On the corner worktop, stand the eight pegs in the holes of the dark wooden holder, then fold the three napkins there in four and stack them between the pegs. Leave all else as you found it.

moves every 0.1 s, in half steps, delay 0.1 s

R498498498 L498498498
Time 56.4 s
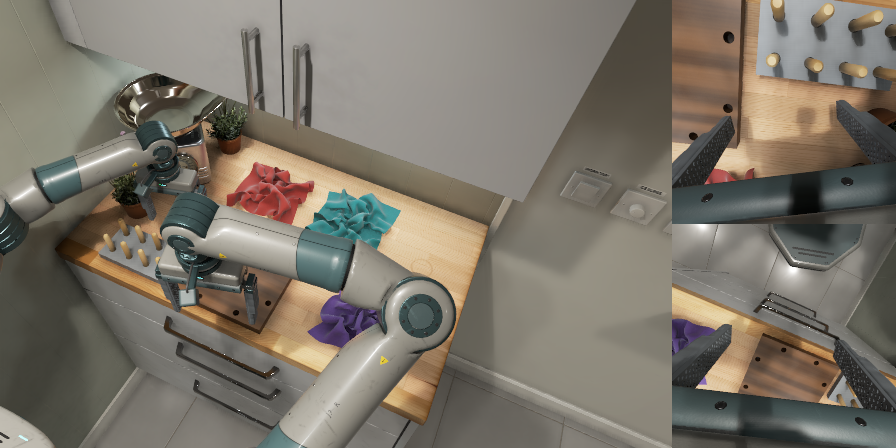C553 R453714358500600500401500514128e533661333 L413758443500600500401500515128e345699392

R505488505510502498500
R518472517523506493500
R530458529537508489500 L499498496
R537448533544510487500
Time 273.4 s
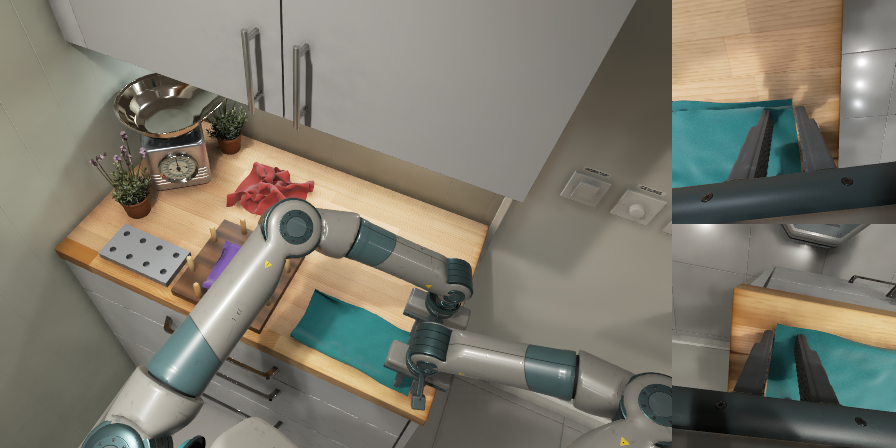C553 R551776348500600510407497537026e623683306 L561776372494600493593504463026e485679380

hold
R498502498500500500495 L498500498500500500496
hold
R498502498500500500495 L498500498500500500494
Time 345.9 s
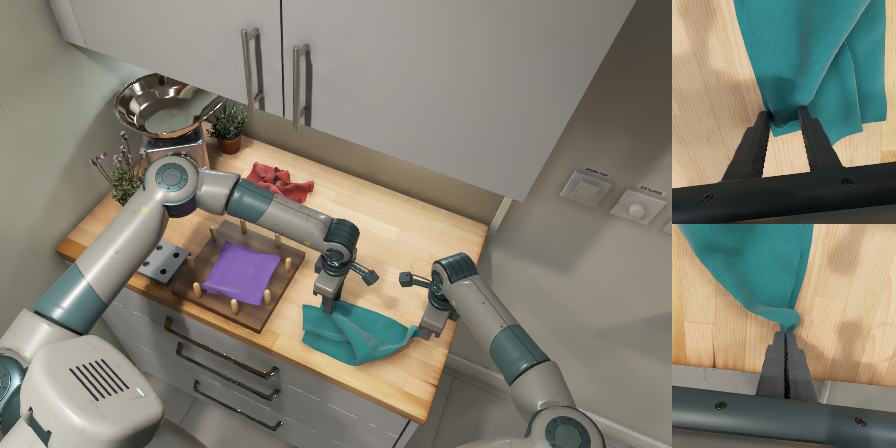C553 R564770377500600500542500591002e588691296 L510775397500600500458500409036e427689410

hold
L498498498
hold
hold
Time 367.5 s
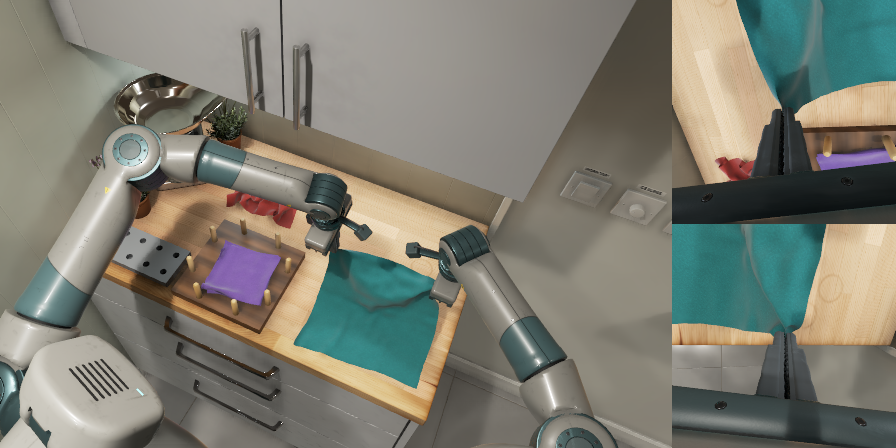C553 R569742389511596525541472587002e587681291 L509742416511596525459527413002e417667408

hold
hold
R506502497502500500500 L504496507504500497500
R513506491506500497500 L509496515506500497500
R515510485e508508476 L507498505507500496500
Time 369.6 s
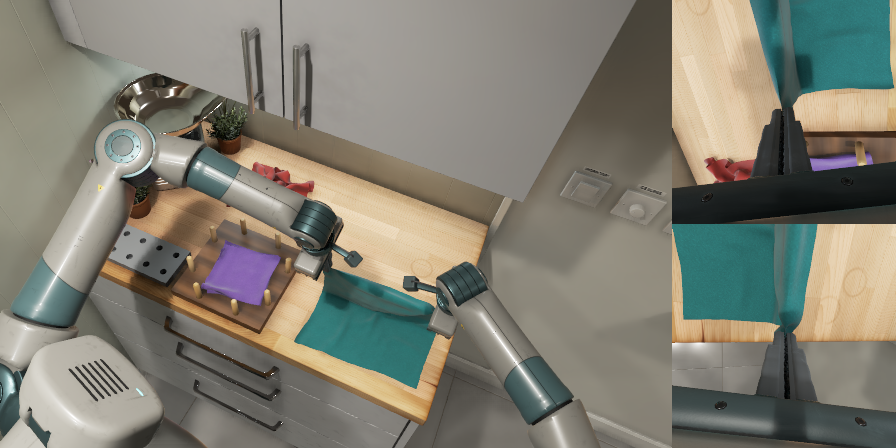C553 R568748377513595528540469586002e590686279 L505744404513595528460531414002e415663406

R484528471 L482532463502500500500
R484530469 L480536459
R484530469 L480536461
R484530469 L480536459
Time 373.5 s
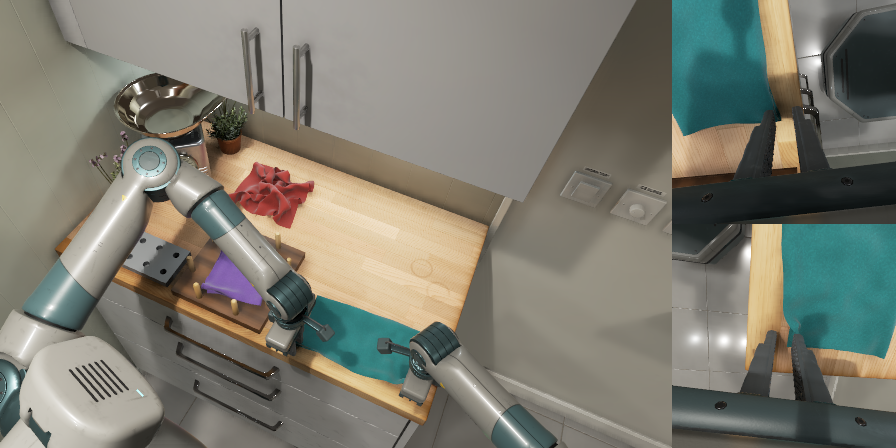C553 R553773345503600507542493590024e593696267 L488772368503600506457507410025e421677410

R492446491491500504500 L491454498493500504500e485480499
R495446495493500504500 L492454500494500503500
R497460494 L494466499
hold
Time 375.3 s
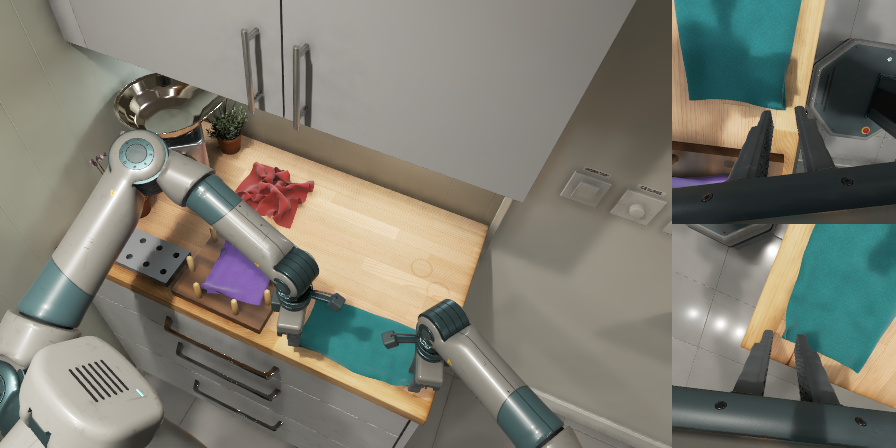C553 R554764347500600500510500599028e592692272 L489764371500600500490500400028e417672410

R506500519500454500500 L507500517500452500500
R504500520500454500500 L507500517500452500500
R504500520500454500500 L509500517500454500500
R504500520500454500500 L509502517500454500500
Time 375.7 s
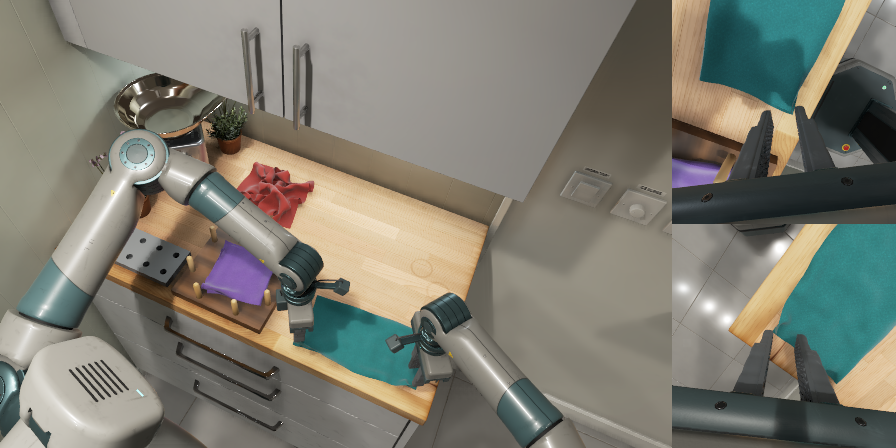C553 R555764351500600500485500599028e592692274 L491764374500600500517500401028e418671409

R506500521500456500500 L509502517502454500500e507490493
R506500519500454500500 L507502517502452500500e507490493
R506500519500454500500 L507500517502452500500e505490493
R504500520502454500500 L508500519500452498500e505494495
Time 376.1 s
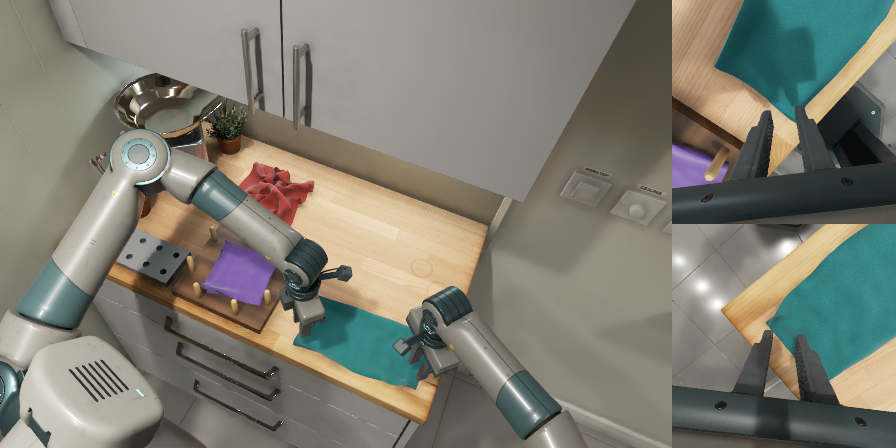C553 R556765354500600500461500592028e592692277 L493765376500600500541500409028e419669408

R504500520502454500500 L508500519500452498500
R504500522502456500500 L508500519500454500500
R506502521500454498500e498496521 L507500517500454500500
R506502519500454498500e496494523 L509502517500454500500
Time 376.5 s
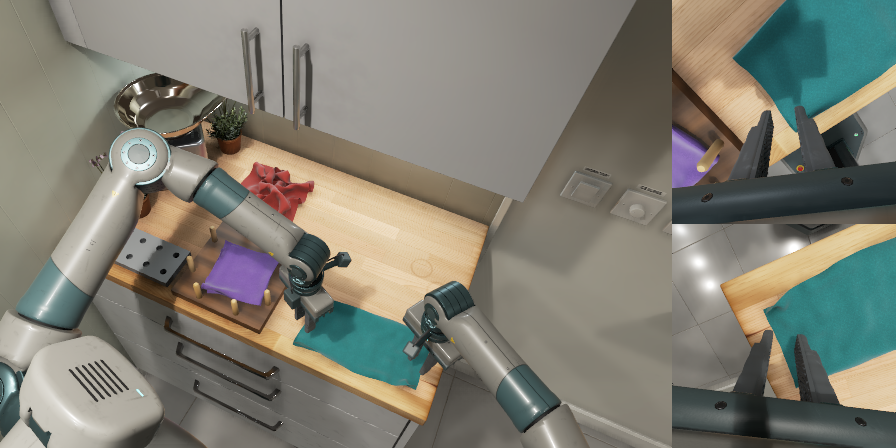C553 R557765357500600500439500579028e592692279 L494765379500600500564500423028e419668407

R506502519500454498500 L507502517500452500500
R504500520500456500500 L507500517500452500500
R504500520500456500500 L507500517502454500500
R503498518500458500500 L507500517502458500500
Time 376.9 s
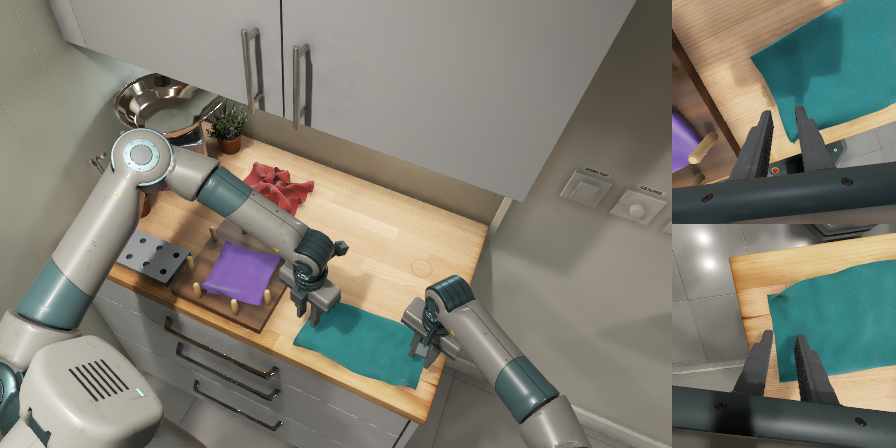C553 R559766361500600500421500561028e591692283 L496766382500600499581500442028e420667406

R503498516500464500500 L507500515502462500500
R502498510500476500500 L504500509500474498500
hold
hold
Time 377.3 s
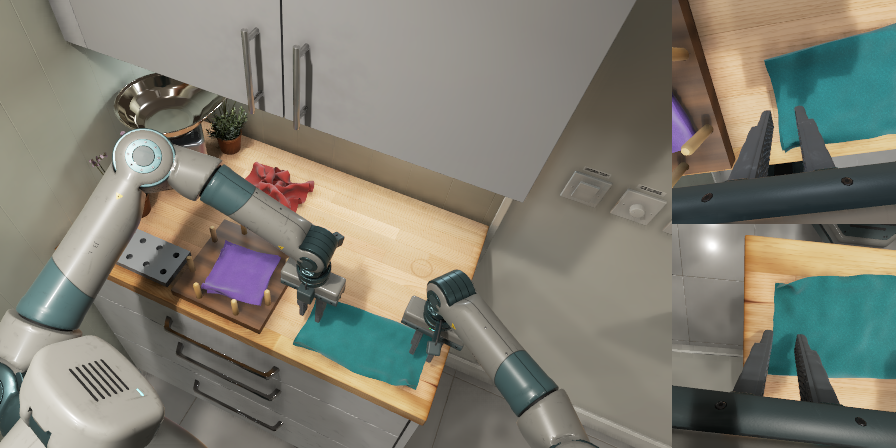C553 R560766363500600499410500544028e591692285 L498766385500600500592500461028e421666405

hold
hold
R499514496502498500503 L497514496500500500503
R499530494502498500504 L499530494500500502504
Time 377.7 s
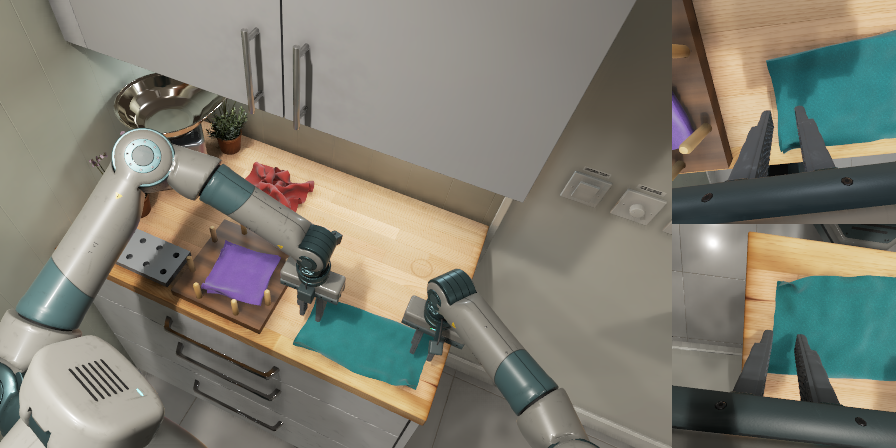C553 R560766364500600499409500542028e591692285 L498766385500600499593499463028e421666405

R501542494 L498540492
R501540494 L500538492
R499532496 L499530494502500500500
R497524496 L497524496
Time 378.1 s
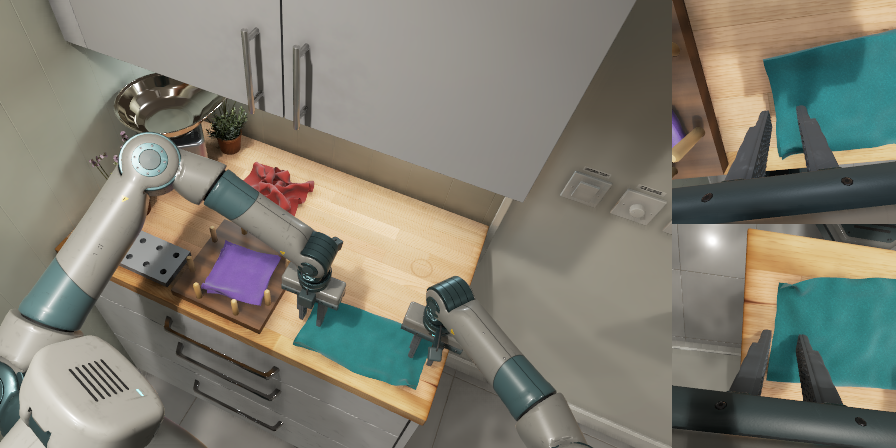C553 R560771363500600500409500542032e591695284 L498771384499600500593500463032e423669405

R496518499e499502506 L498518498
R498516498502500498495 L498516498500500500494
R496510499 L500510498
R494504501502500500494 L502506498500500500495
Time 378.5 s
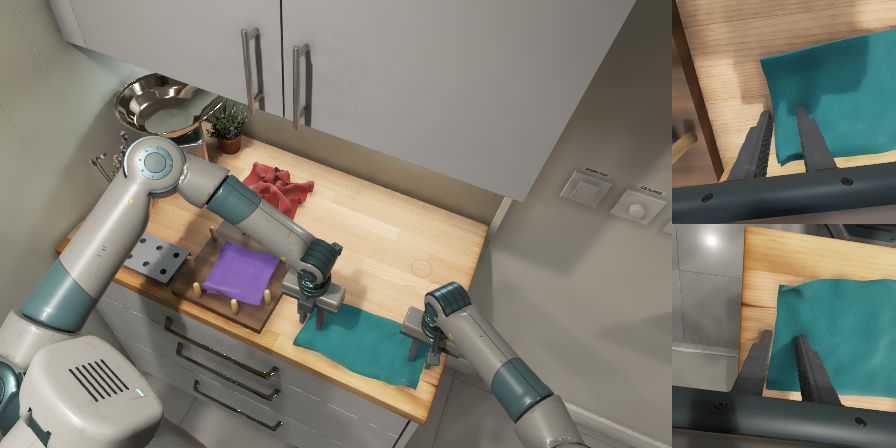C553 R560775363500600500409500542027e592696284 L498775384500600500593500463026e424671406

R492500502500500500500 L504500497
R490500502500500500494 L506500497500500500493
R490500502 L506500497
R490500502500500500495 L506500497500500498496
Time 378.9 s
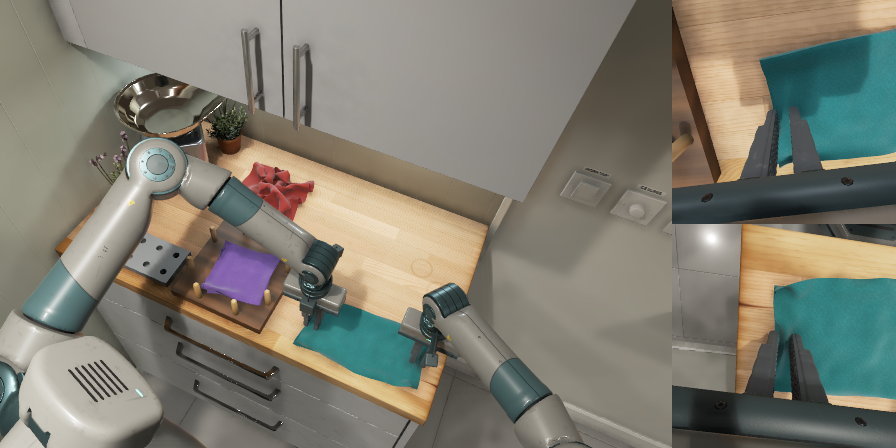C553 R560776363500600501409500541015e591696285 L499776384499600500593501463014e425671405

R490500502 L504500497
R490500502500500500495 L503500495500500498495
R490500502500500500495 L503500495500500500495
L504500497
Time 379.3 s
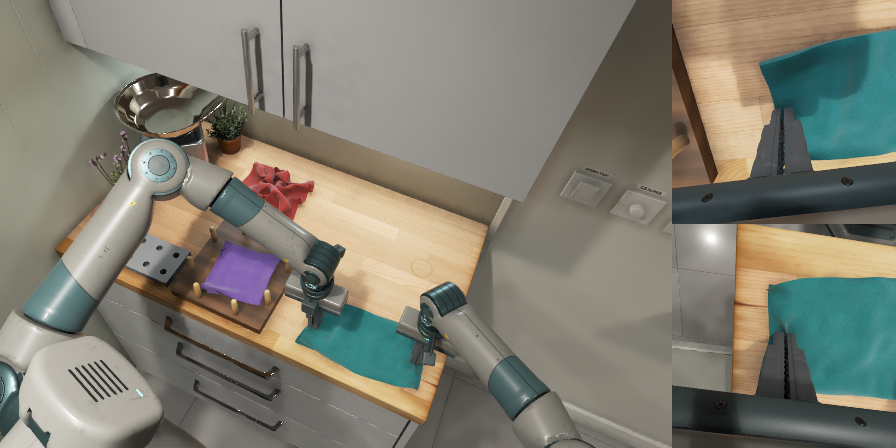C553 R558776364500600501409500541002e591696286 L500776383500600500593500463002e426671405

L502500498500500500495
R496500499
hold
hold
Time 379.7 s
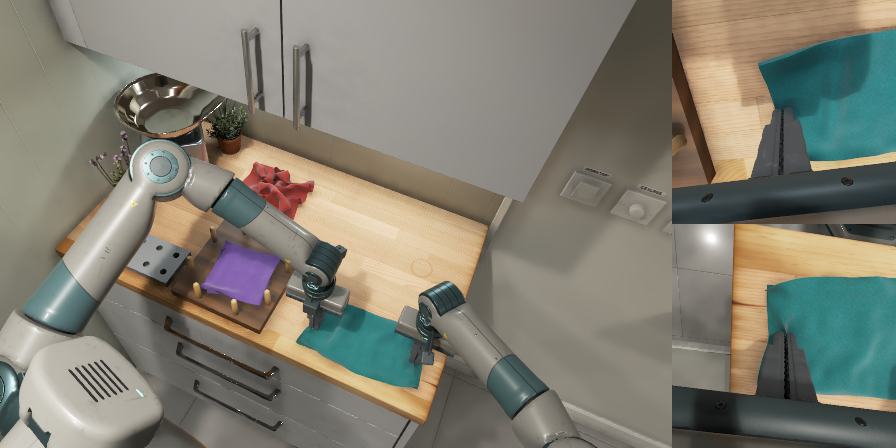C553 R558776364500600501409500541002e591696286 L500776383500600500593500463001e427672405

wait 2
R496498499 L500498498
R494488499500500502500 L500486498500500502500
R488472500503500506500 L502472498
R486458501505500507500 L504458499501500504500
R482450502508500509500 L504450497499500504500
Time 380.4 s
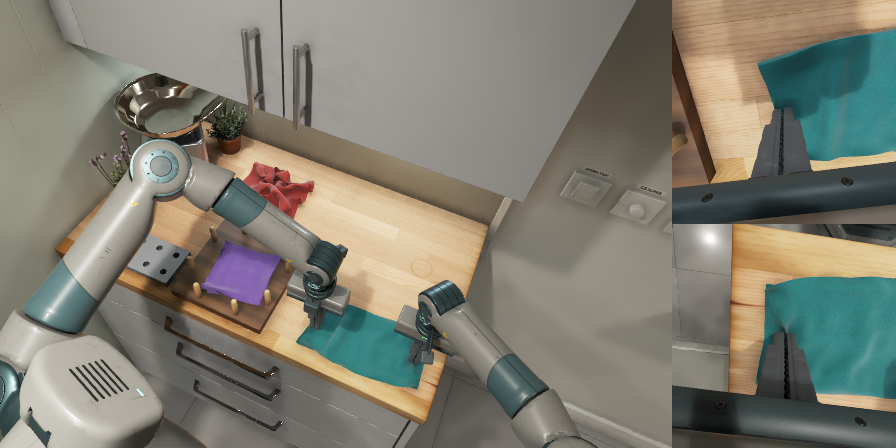C553 R557775364499600501409499541002e591695286 L501774383499600500593501463001e427671404

R482448502508498509500 L504448497499500504500
R480448504506498509500 L506448499499500504500
R480448504506498509500 L504448499499500504500
R482448503506498509500 L506448499499500504500
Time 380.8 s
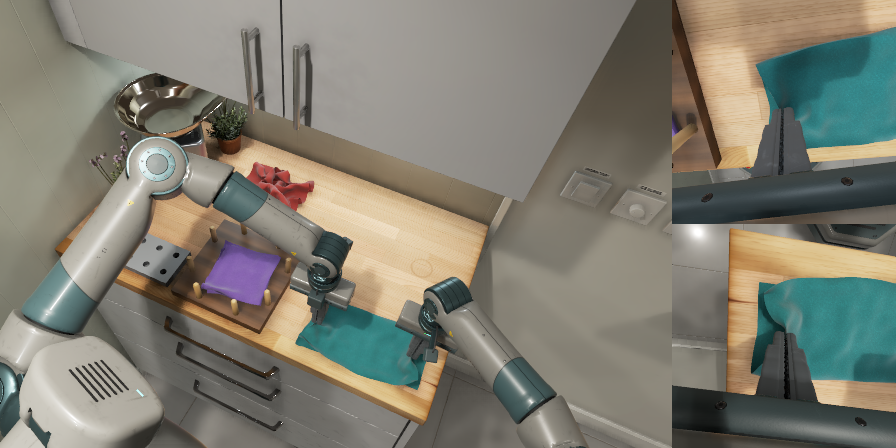C553 R555767364495600505409493540002e591694283 L502767383497600499593503463001e427668403

R482450502506498509500e499484486 L504450497499500504500
R484454501505500507500 L504454497
R488466500 L502468498
R492480502502500502500 L500482500500500502500
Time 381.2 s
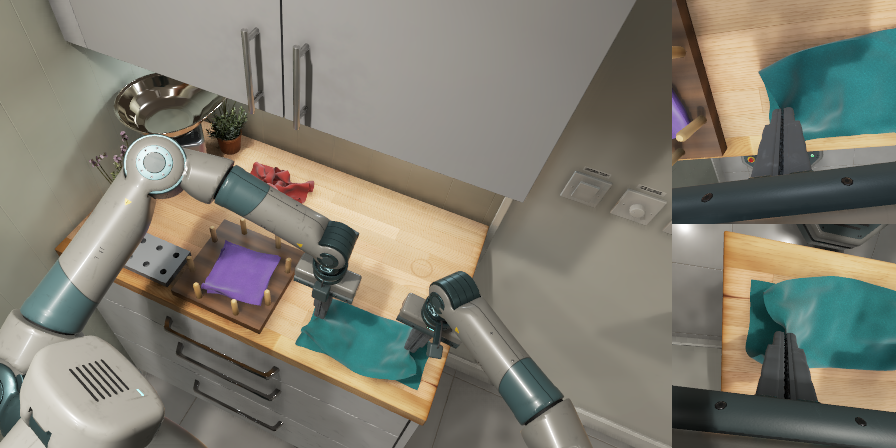C553 R552759365490599508409487539002e591692281 L503759383494600499593505463001e427665401

hold
hold
hold
hold
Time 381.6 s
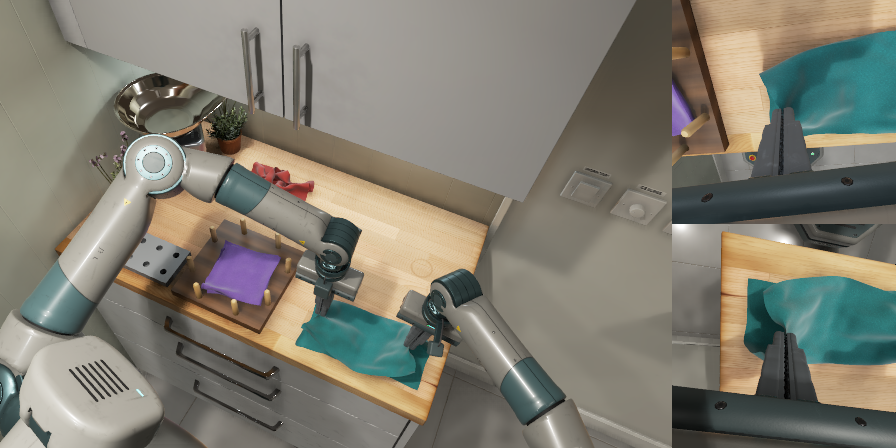C553 R552757365489599509409486539002e591691280 L503757383494600499593505463001e428664400

hold
L496498499
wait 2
R504514497498500498500 L494514499
R509532494497502496500 L492532500502500500500
R515548493495502495500 L489548498
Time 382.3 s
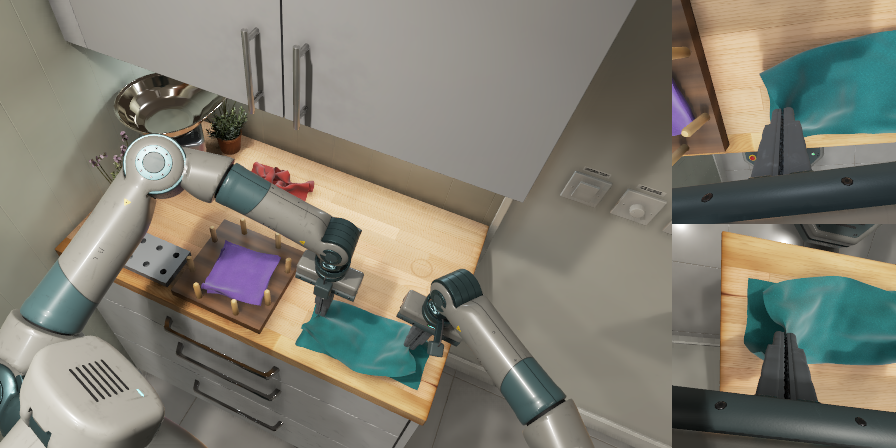C553 R552757365489599509409487539002e591691280 L503757383494600499593506463001e428664400

R517556495495502495500 L489554498504500497500
R519556494495502493500 L487558498e509518504
R517556495493502493500 L487556498504500497500e509520504
R517552493495502493500 L488552500
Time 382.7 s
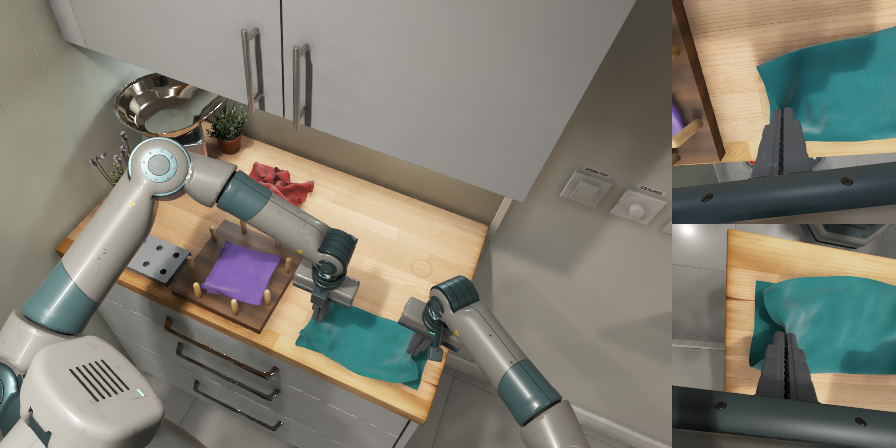C553 R555766365492599506409490541002e592694281 L502766383494600500593506463001e428667402

R515546493495500495517 L488546500504500499518
R515530493497500494500 L486530503
R515514493497500496527 L482516503502500500530
R517502491 L480504504
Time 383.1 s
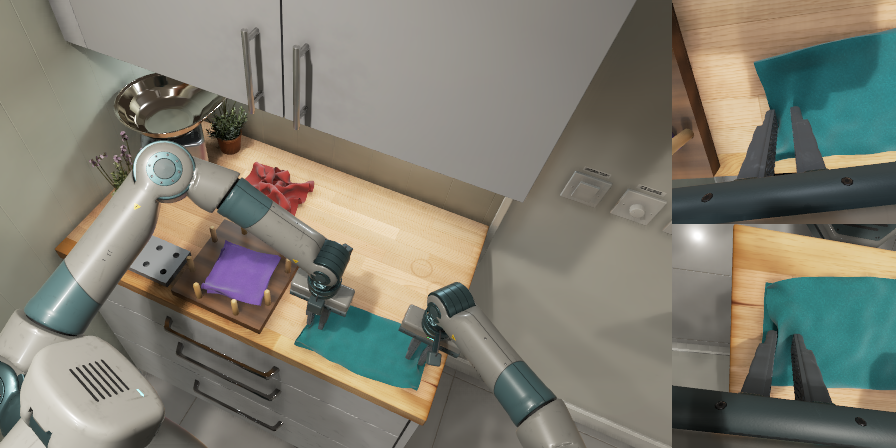C553 R558774364495600503409494541019e592697283 L500773383495600502593506463019e429670402

R515498491 L479498506
R511496492500500500500
hold
hold
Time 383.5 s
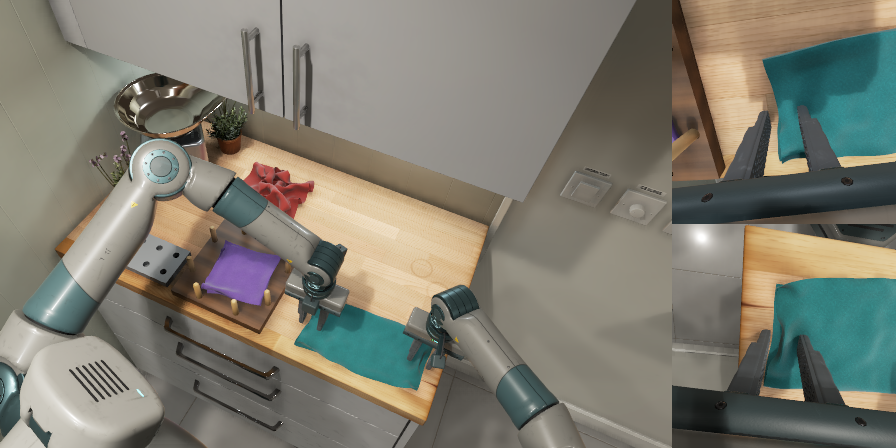C553 R560774362496600502409495541034e592697281 L498774384495600502593506463034e427669403

hold
hold
R496500501500500498500 L505500495500500498500
R496502501499500496500 L511502494499500496500
R496504501 L511504494
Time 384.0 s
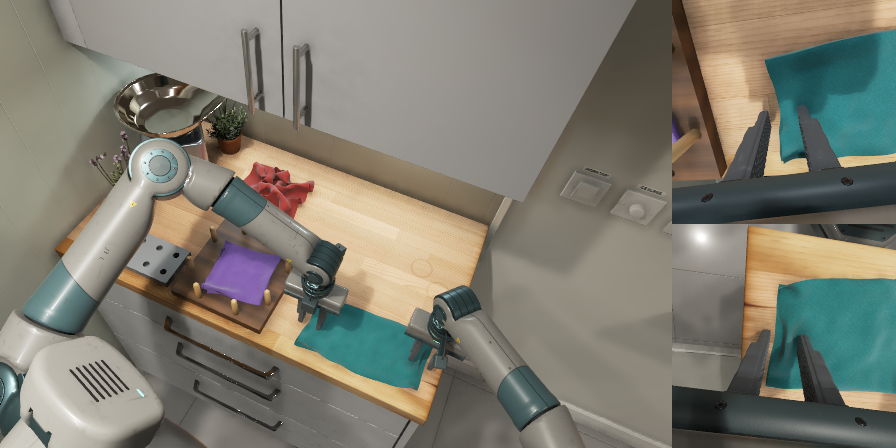C553 R561774362496600503409495541034e592697281 L498774384495600502593506463034e427669403

R496506499 L507506495
R496506499e499496506 L502506498
R496506499500500500495 L500506498500500500495
R496504499 L500504498
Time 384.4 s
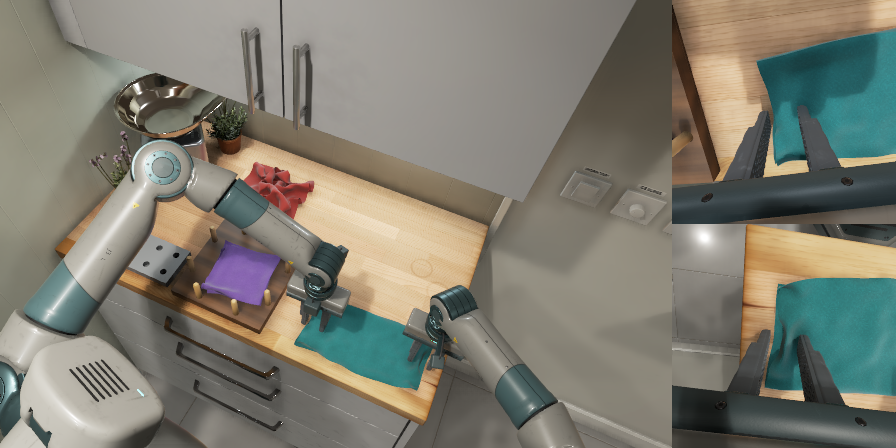C553 R561775362497600502409496541034e592697282 L499775383496600502593504463034e428670403

R494502501500500500492 L502502498500500500490
R492500502 L501502496
R492500502500500502494 L503502495500500502497
R492500502 L503502495
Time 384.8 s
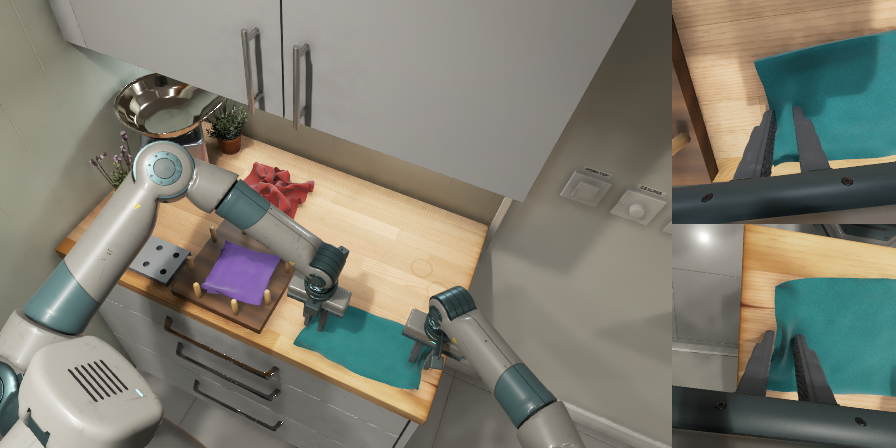C553 R560776363497600502409496541025e592697282 L500776383496600502593504463022e429671403

R492502502500500502495 L503502495500500502495
R492500502 L503502495
R492502502500500502495 L504502497500500502495
R490502502 L504502497
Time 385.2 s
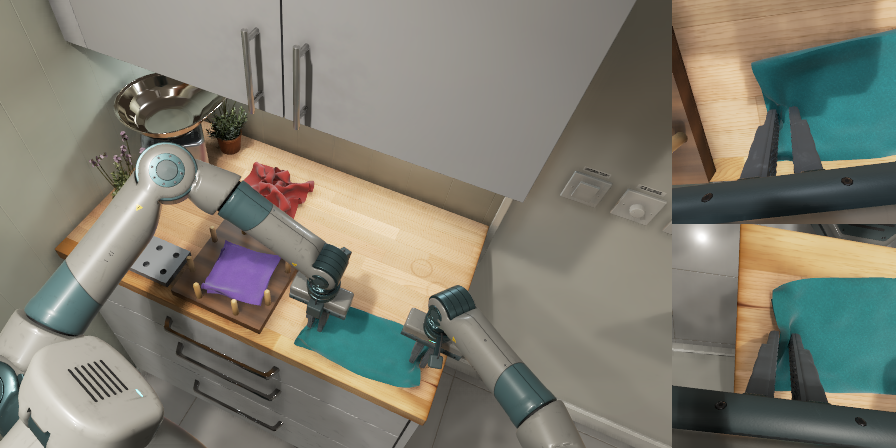C553 R559776363496600502409495541014e592697283 L501776383495600502593505463014e430671403

R492502502502500502495 L504502497500500502495
R492502502500500502495 L503502495
R492502500 L503502495
R494502499
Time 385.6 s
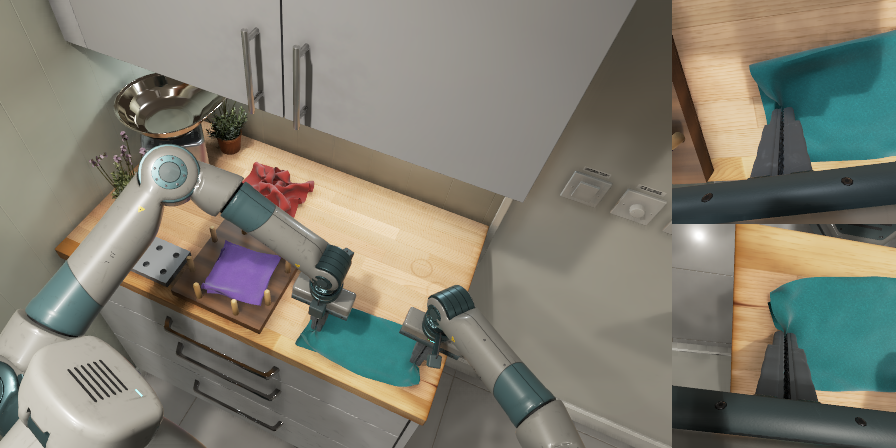C553 R558776364495600503409494541002e592697283 L502776382495600502593506463002e431671402

hold
R498502498500500500500
hold
hold
R493486497500500502500 L502484498
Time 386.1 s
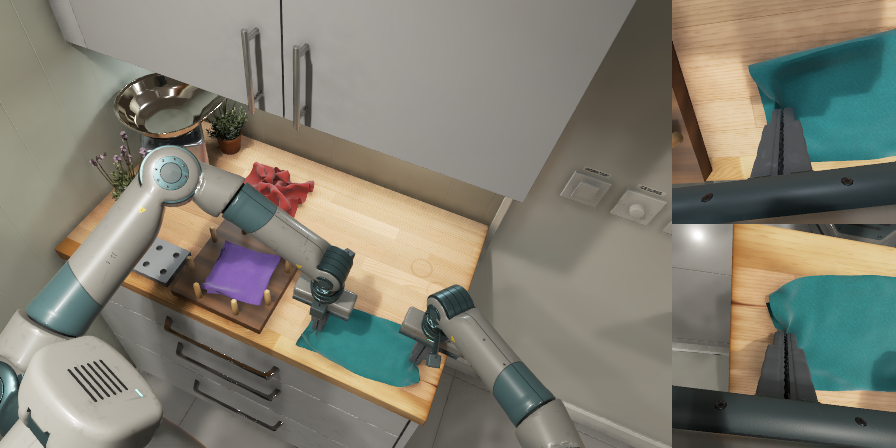C553 R558775364495600503409494541002e592697283 L502776382494600502593506463002e432671402

R489470498503500504500 L504468499500500502500
R485454499503498506500 L506452499
R485444499505498505500 L506444497498500502500
R484442499505498505500 L503442495
